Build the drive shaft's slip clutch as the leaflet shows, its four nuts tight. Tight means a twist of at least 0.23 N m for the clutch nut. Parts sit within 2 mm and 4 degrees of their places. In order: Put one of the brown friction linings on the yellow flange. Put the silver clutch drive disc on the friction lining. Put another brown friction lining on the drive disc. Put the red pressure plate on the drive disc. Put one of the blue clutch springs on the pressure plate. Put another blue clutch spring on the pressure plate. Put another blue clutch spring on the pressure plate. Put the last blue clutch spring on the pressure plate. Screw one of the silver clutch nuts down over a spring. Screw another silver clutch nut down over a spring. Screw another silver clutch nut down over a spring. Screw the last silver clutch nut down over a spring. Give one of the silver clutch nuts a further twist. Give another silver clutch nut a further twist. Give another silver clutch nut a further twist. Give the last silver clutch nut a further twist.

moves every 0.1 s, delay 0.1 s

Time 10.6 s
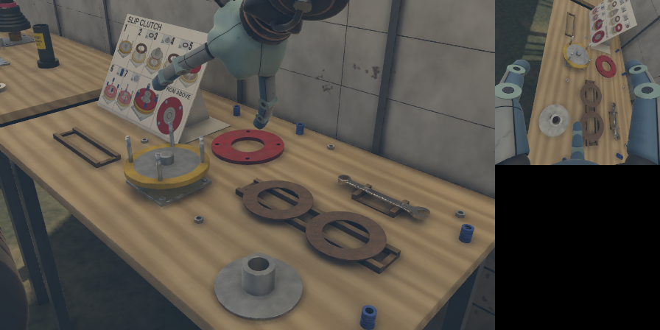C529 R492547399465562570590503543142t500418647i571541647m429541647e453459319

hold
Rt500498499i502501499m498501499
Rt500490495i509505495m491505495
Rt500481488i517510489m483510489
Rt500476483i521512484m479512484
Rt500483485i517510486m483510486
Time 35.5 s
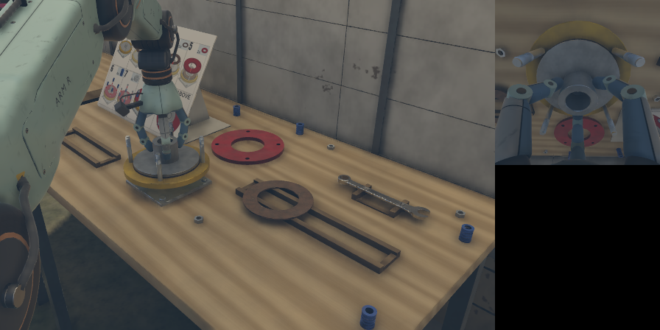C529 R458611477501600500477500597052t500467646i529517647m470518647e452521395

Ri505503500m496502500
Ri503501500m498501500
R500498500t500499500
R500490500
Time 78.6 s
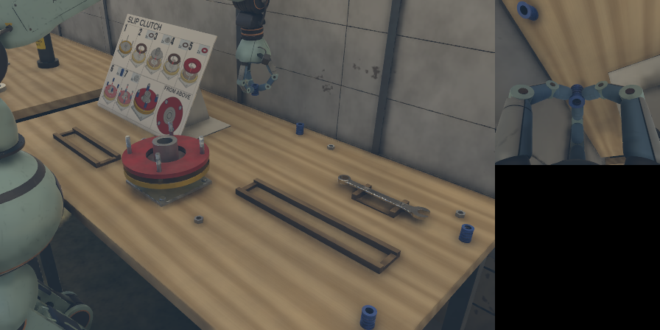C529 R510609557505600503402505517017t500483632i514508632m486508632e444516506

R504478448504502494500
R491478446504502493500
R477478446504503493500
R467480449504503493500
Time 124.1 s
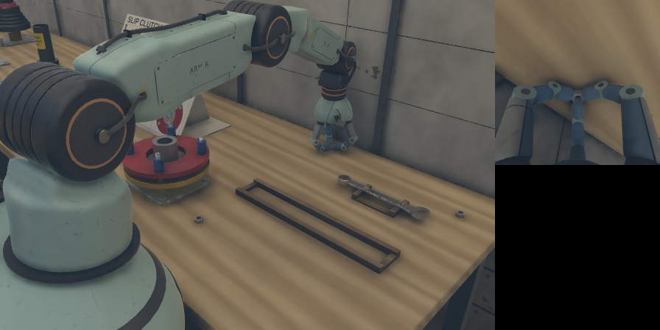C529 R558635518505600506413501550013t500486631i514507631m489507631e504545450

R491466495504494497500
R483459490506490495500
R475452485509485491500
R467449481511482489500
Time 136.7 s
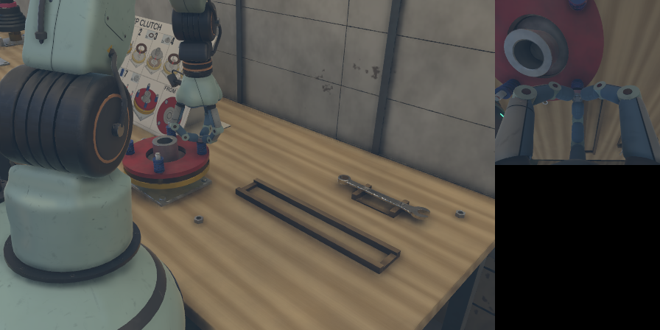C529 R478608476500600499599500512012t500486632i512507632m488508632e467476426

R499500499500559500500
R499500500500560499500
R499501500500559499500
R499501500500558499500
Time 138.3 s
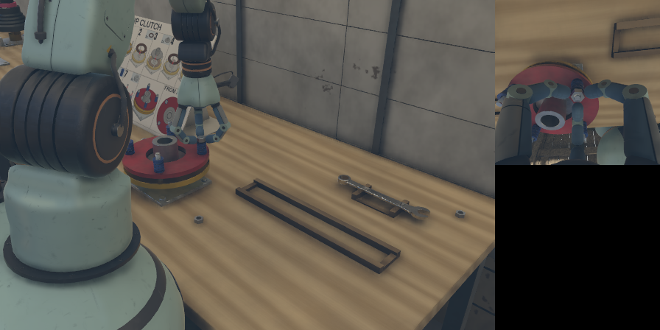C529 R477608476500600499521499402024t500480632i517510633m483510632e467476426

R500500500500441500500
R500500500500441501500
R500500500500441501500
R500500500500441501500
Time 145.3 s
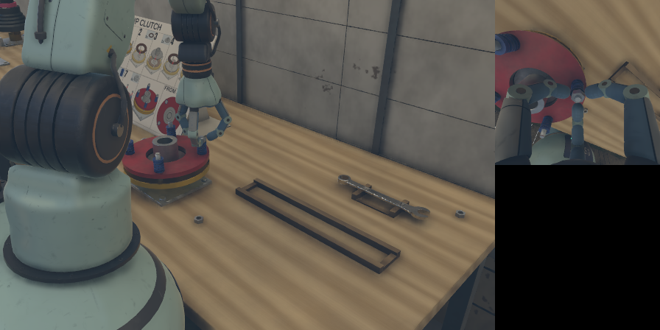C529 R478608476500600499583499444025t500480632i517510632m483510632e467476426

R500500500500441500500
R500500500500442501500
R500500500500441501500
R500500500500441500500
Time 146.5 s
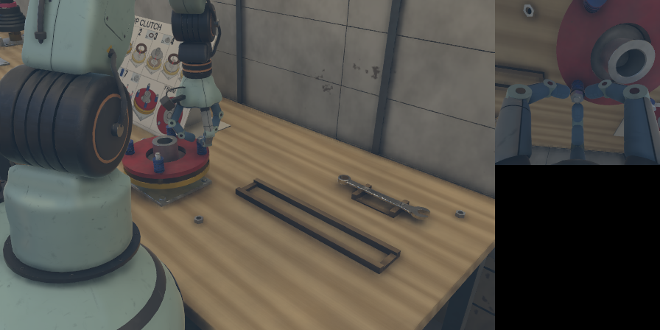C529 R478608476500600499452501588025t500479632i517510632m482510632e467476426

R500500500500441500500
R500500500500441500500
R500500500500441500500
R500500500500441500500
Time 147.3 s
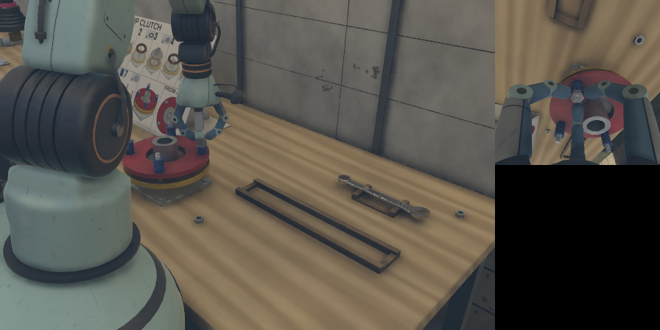C529 R478608476500600499419500441021t500482632i516509633m484509633e467476426

R500500500500498500500t500504500i496498500m504498500
Rt500499500i496498500m504498500
Rt500499499i499500499m501500499
Rt500503497i495497496m504498496
Rt500507496i492495493m508495493
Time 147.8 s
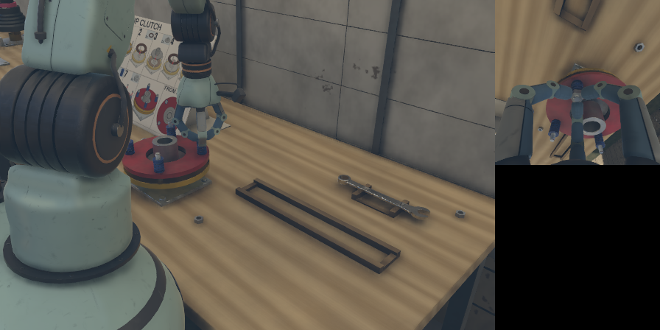C529 R477608476500600499422500437015t500483632i513507633m487507633e467476426

Rt500508496i489494492m510494492
Rm510495494
hold
hold
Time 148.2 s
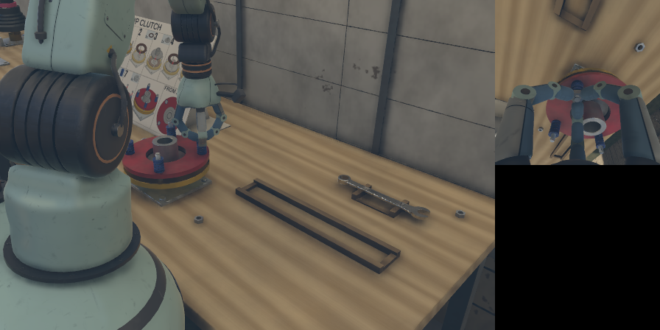C529 R478608476500600499422500438012t500485631i512507632m488507632e467476426

R500499500500522500500t500510494i484492488m514491489
R500500500500543500500t500514490i480489483m518489483
R500500500500551500500m519489483
R500500500500552500500
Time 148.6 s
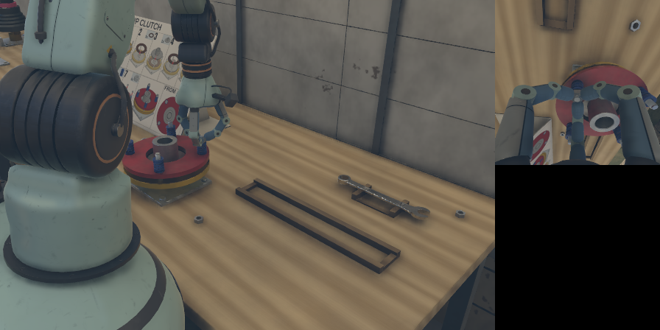C529 R478608476500600499403500474012t500486631i512506632m489507632e467476426

R500500500500552500500
R500499500500551500500i480490483
R500499500500552500500
R500499499500552500500
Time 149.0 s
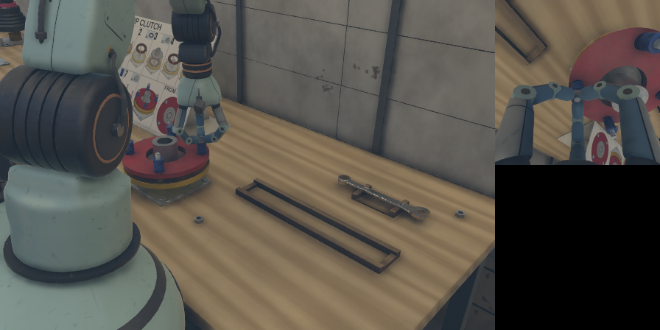C529 R478608477500600499413501550012t500486631i512506632m489507632e467476426

R500499499500551500500
R500499499500552500500
R500499499500552500500
R499499500500552500500
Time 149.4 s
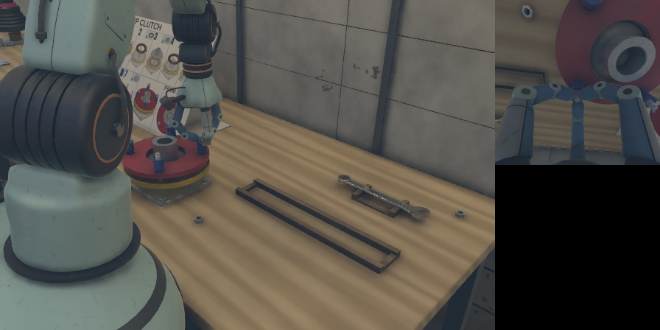C529 R478608477500600499474501596012t500486631i512507632m489507632e467476426

R499499500500552499500
R499499500500551499500
R499499500500551500500
R499499500500549500500
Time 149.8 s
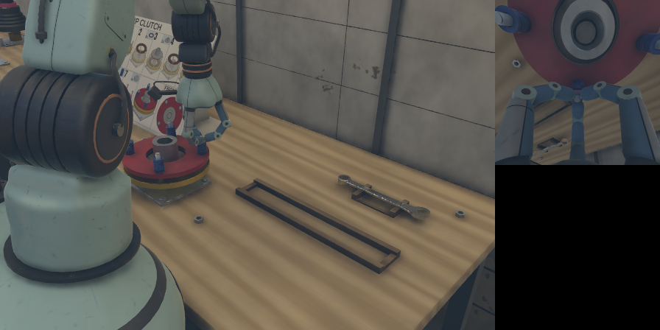C529 R478608476500600499549501587012t500486631i512507632m489507632e467476426

R499499500500539500500
R499499500500527500500
R499499500500522500500
R499499500500519500500
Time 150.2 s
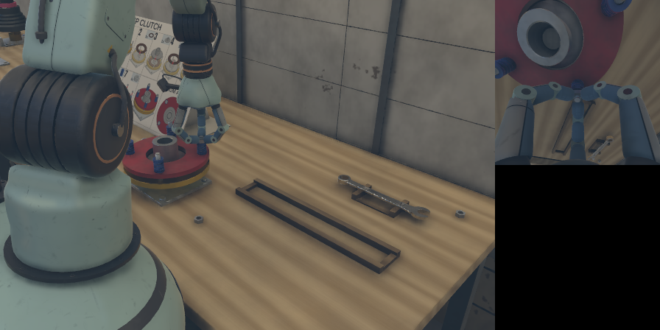C529 R478608476500600499586501550012t500486631i512507632m489508632e467476427

R499499500500512500500i479491483m519487483
hold
hold
Rt500510492i483493487m515490487
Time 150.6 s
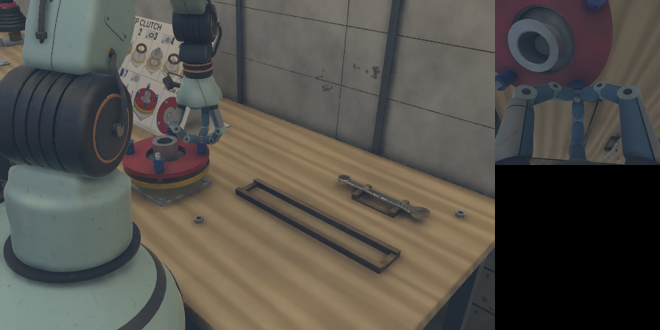C529 R478608476500600499593501537012t500486632i512507632m489508632e467476427

Rt500504497i494497496m506496496
Rt500499500i501500500m499500500
Rt500496500i503501500m497502500
Rt500494500i504502500m496502500
Rt500493501i505503500m494503500
Rt500496501m495502500
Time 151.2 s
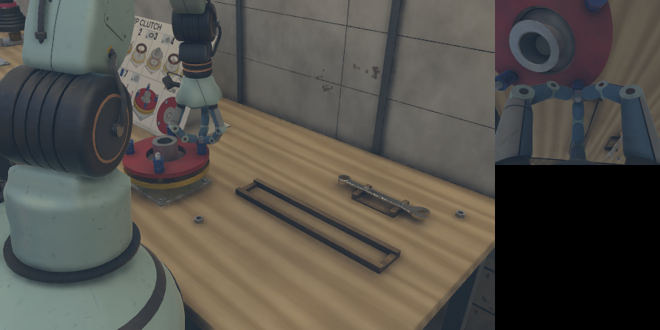C529 R477608476500600499593501537018t500483631i515508632m486509632e467476426

Rm497501500
R500499500t500495500i505503500m495502500
R499491501501499499500
R497483503503495499500i503502500
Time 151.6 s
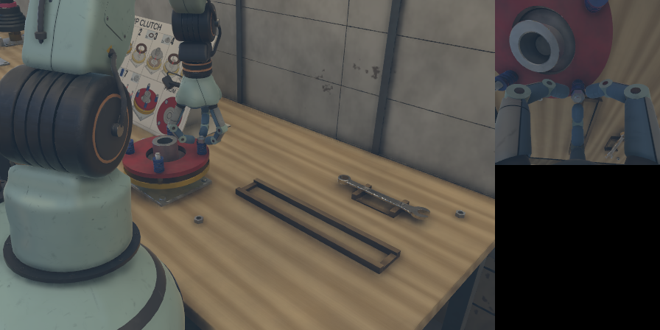C529 R477608476500600499593501537029t500478632i519511633m481511633e467476426

R491479510508485498500
R483480518512474497500
R477485525515465494500
R474490530517459491500
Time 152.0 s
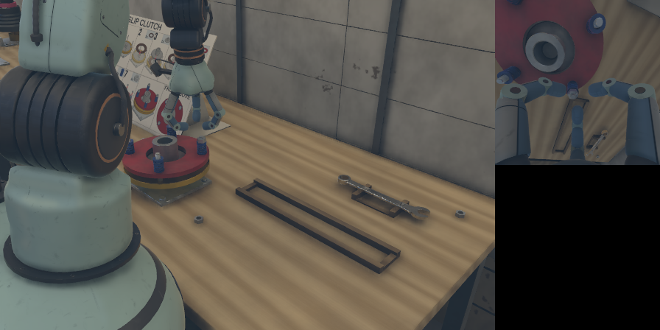C529 R474600481502599510583492556036t500474632i522513633m478513633e464471420

R472493531515457489500
R471495532512458488500
R471497533508458487500
R472499533505458487500
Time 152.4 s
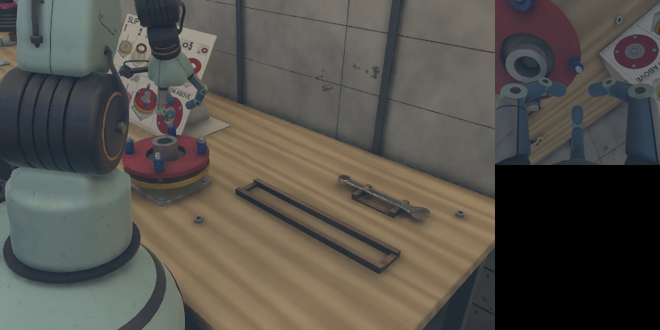C529 R462596496504594533531467589036t500474632i522513633m478513633e459470420

R472503533502459487500
R472508533499459486500
R472516533494458486500
R472524534490458487500
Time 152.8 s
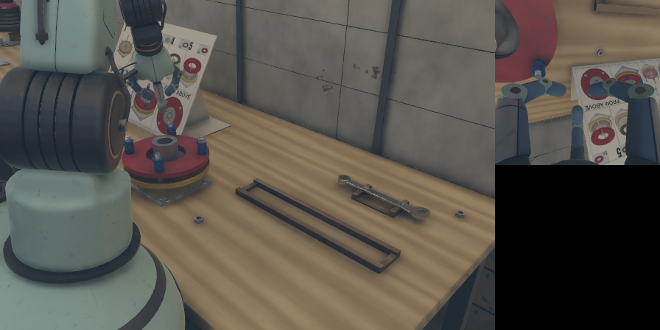C529 R450597511501593537465466587036t500474632i522513633m478513633e455476429

R473533534485459489500
R476538530482463491500
R479540526483467494500
R483537522486473497500
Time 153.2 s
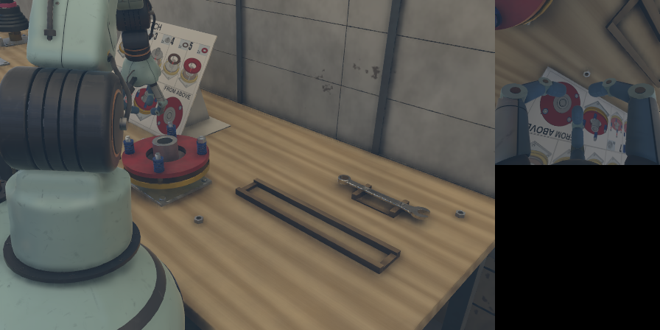C529 R439611525500599515417492555036t500474632i522513633m478513633e448494449

R490529513491483499500
R495521506496492500500
R498510502
R500503501
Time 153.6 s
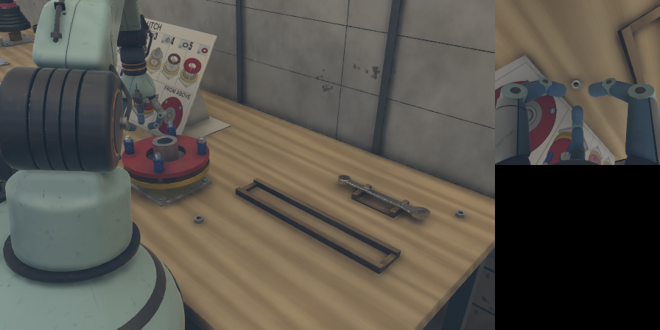C529 R434624531500600499405501530036t500474632i522513633m478513633e444513460

hold
hold
R501506501t500501501
R501514501t500503499i497498498m503498498
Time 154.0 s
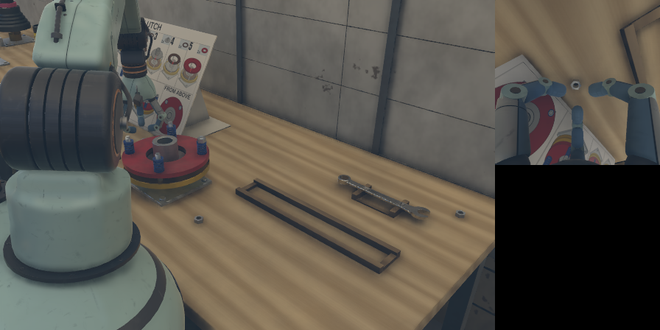C529 R434625531500600499405500530036t500474632i522513633m478513633e444514461

R502519502t500503500i498499500m503498500
R502520502t500502499i497498499m503498499
R501515501t500504498i494497497m506497497
R500510500t500501500i499499500m501499500
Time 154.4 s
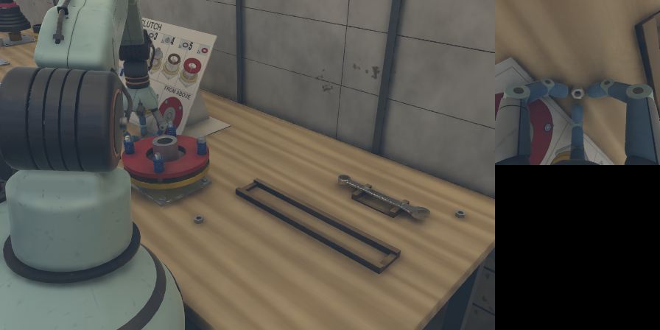C529 R435633532500600499405500530029t500477632i520511632m481511632e444519463

R500504500t500502500i496498499m504498499
Rt500499502i503501502m497502502
hold
Rt500504501i497499502m502499502
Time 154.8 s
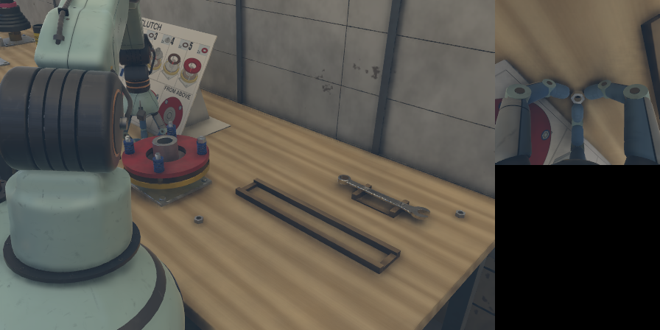C529 R435635532500600499405500530025t500479632i518510631m482510631e444521463

Ri496498501
Rt500505500
Rt500504500i495497500m504497500
Rt500504500m504497500
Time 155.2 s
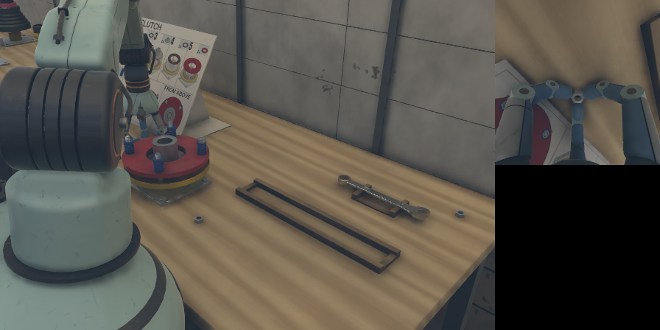C529 R435635532500600499405500530018t500483633i515509633m485509633e444520463

Rt500504500i496497500m504498500
Rt500500499i498499499m502499499
Rt500502497i495497496m505497496
Rt500505495i492495493m508496493
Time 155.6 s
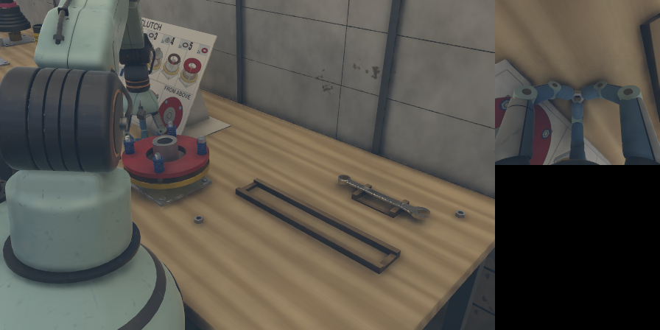C529 R435635532500600499405500530014t500485633i513507633m487507633e444520463

Ri492495494m508496494
Rt500505497
Ri492496495
hold
hold
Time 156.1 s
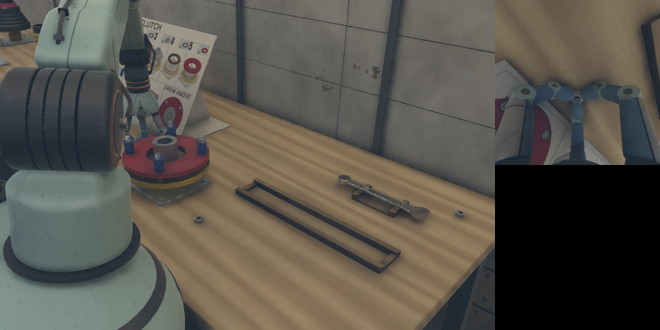C529 R435635532500600499405500530012t500486631i512506632m488507631e444521463

R500490500
R500478498502497500500
R501466489507489500500
R502457478512480500500
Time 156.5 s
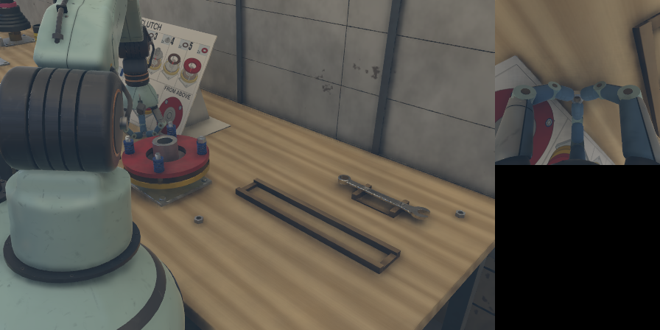C529 R435629531500600502404500526012t500486631i512506632m488507631e444516462

R503451468516470498500
R503450460518462495500
R503457454514457492500
R504464452509454489500
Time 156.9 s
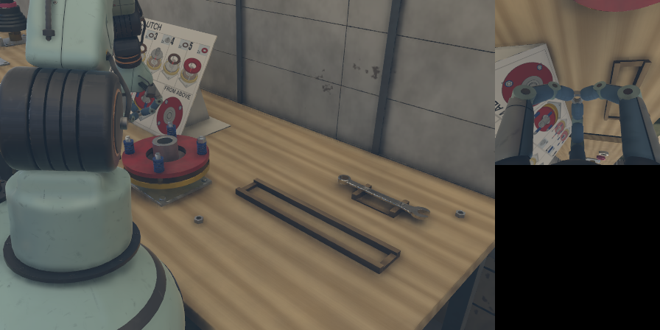C529 R436608517499596526403505478012t500486631i512506632m488507631e447489444

R505474453502455487500
R505480453497454486500
R504487454491453487500
R503492455486454488500
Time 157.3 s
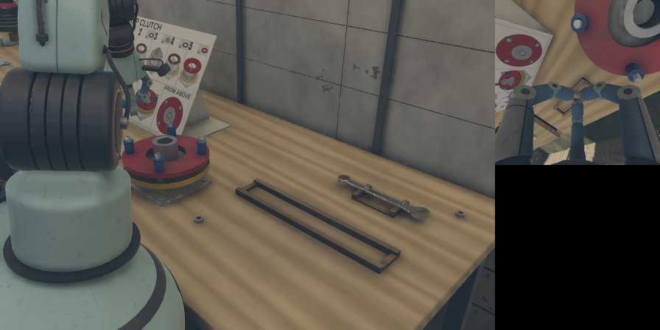C529 R437596496498596527442521421012t500486631i512506632m488507631e450472425

R503499460483458491500
R503506467483465493500
R502513479487477496500
R500515490492489499500
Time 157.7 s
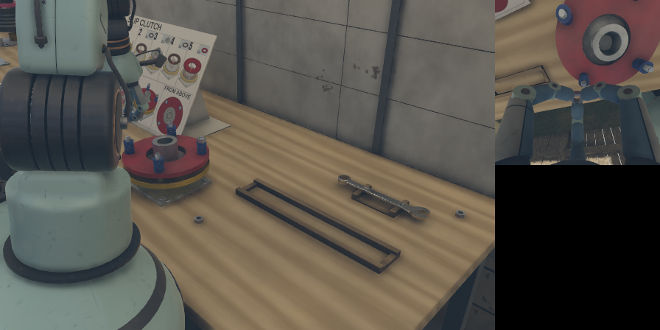C529 R438597479500600504498504400012t500486631i512506632m488507631e451470420

R500511496496496500500m507495496
hold
hold
hold
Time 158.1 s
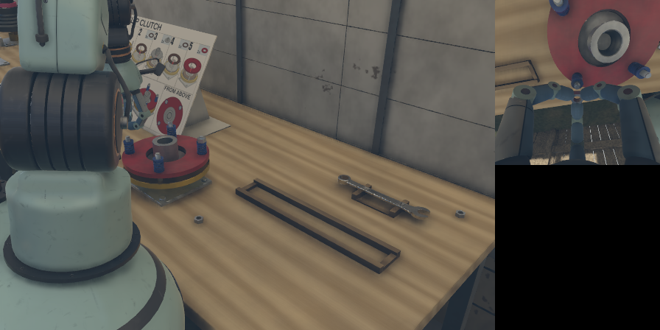C529 R438601478500600499504499400012t500486631i512506632m487507632e450472424

R500507500
R500514500
R500514500
R500510500
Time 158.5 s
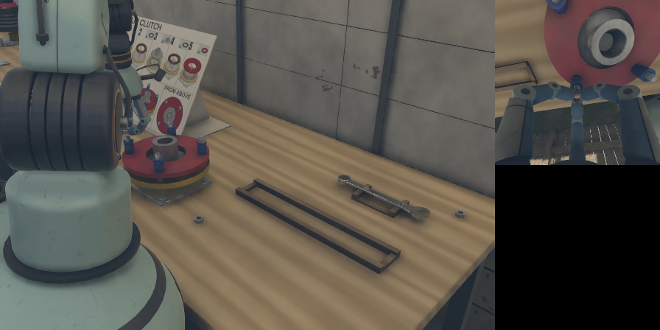C529 R438604478500600499504499400012t500486631i512506632m487507632e450473426

R500508500
R500507500
hold
hold
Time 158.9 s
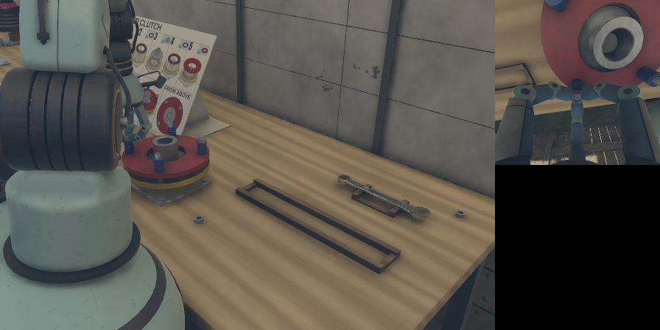C529 R438608478500600499504499400012t500485631i512506632m488506632e450475428

hold
R500500500501525500500t500506497i491496494m508495494
R500500500501550500500i490495494
R500500500500558500500
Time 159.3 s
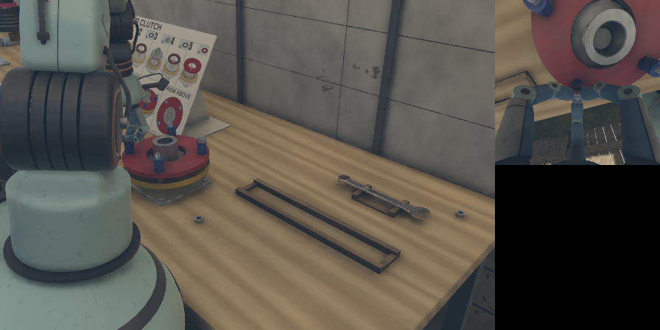C529 R438608478500600500478500402012t500486631i512506632m488506632e450475428

R500500500500558500500
R500501500500558500500
R500501500500560500500
R501500500500560500500
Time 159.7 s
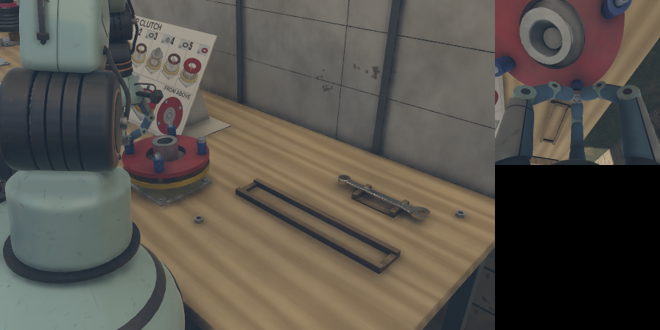C529 R438608478500600500411500455012t500486632i512506632m487506632e450475428

R501500500500559500500
R500501500500560500500
R500501500500560500500
R501500500500559500500
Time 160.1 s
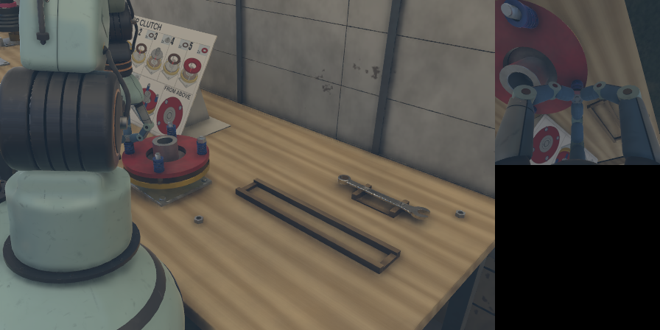C529 R438608478501600500409501542012t500486632i512506632m487507632e449475429

R501500499500559500500
R501501499500559500500
R501501499500560500500
R501500499500560500500
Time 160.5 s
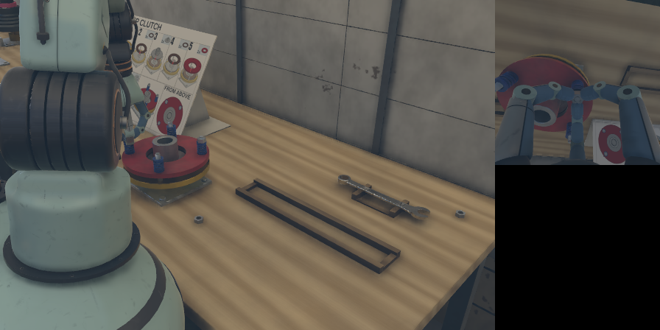C529 R438608478501600500476501597012t500486631i512507632m488507632e449475429

R500500499500559500500
R500500499500559500500
R501500499501560500500
R501500499501560500500
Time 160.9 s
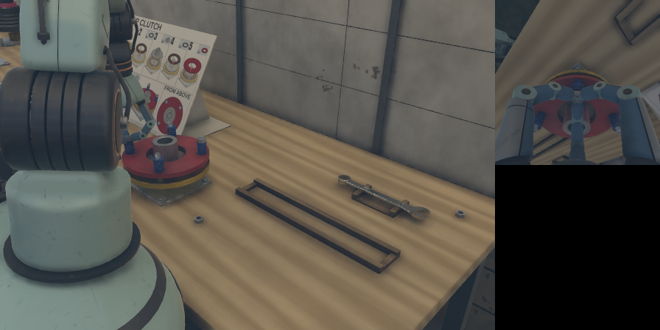C529 R438608478501600499561500579012t500486631i512506632m488507632e449475429

R500500499500559500500
R500500499500559500500
R500500499500559500500
R500500499500559500500
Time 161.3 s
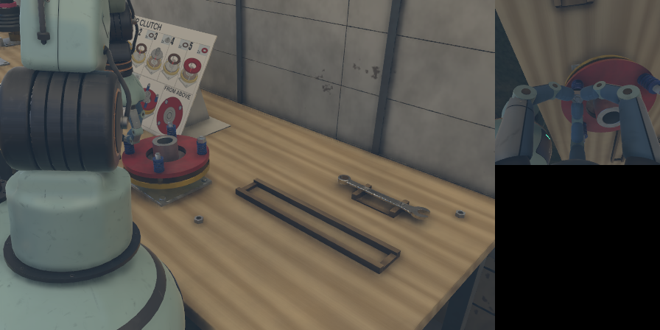C529 R438608478501600499600499502012t500486632i512506632m488507632e449475429

R500500499500559500500
R500500499501559500500
R500500499501555499500t500504498i492496495m506495496
R500500499500534500500t500502499i497499498m502498498
